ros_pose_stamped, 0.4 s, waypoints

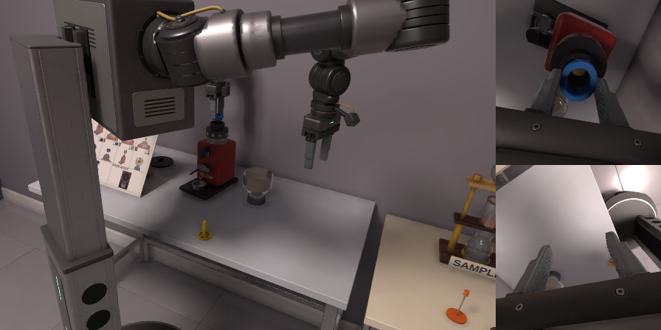R 401 -330 347, 0 0 -100, -98 -17 0, 67. L 500 239 303, 0 0 -100, 91 41 0, 43. Base. Camera -289 -832 703, 61 67 -42, 76 -65 6
right_pose: {position: {x: 0.4010, y: -0.3304, z: 0.3473}, orientation: {x: -0.766, y: 0.643, z: 0.000, w: 0.000}}
right_gripper: {position: 0.0672}
left_pose: {position: {x: 0.4999, y: 0.2390, z: 0.3031}, orientation: {x: 0.541, y: 0.841, z: -0.001, w: 0.001}}
left_gripper: {position: 0.0430}
base: {forward: 0.0000, left: 0.0000, turn_left: 0.000}

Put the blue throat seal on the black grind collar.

right_pose: {position: {x: 0.4010, y: -0.3303, z: 0.3473}, orientation: {x: -0.766, y: 0.643, z: 0.000, w: 0.000}}
left_pose: {position: {x: 0.5013, y: 0.2378, z: 0.2953}, orientation: {x: 0.541, y: 0.841, z: -0.001, w: 0.001}}
left_gripper: {position: 0.0420}
base: {forward: 0.0001, left: 0.0000, turn_left: 0.000}
